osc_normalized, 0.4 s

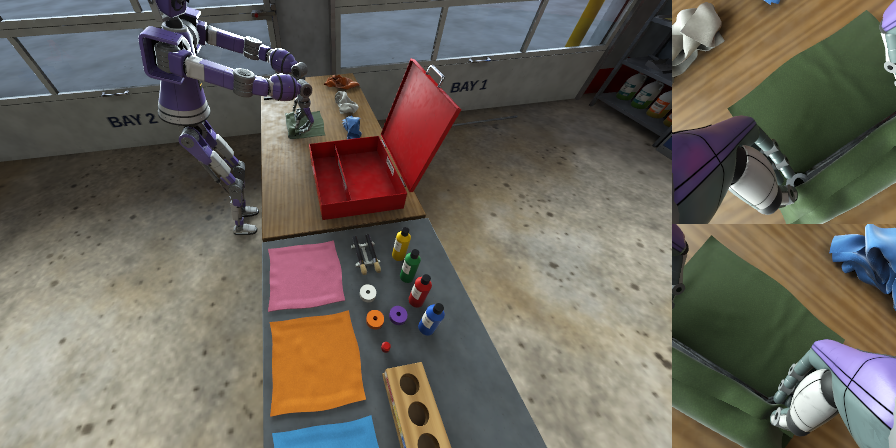R 528 -150 896, -64 -4 -77, 76 4 -64, 8, tips 15 35 125, 21 57 125, 4 59 126, -12 58 122. L 517 39 896, -64 -4 -76, -76 -5 64, 9, tips 15 -34 124, 21 -59 125, 4 -59 125, -13 -59 122. Base. Camera 578 -1569 1734, 6 64 -76, 99 -12 -2

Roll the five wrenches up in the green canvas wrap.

[0.000, 0.000, 0.000, 0.000, 0.000, 0.000, 0.73, 0.003, 0.001, -0.007, 0.000, 0.026, 0.000, -0.002, 0.002, -0.008, 0.000, 0.023, 0.000, 0.000, 0.000, 0.000, 0.000, 0.000, 0.000, 0.68, 0.000, 0.013, -0.002, 0.000, -0.024, -0.001, 0.000, -0.020, 0.001, 0.000, -0.020, 0.000, 0.000, 0.000, 0.000]
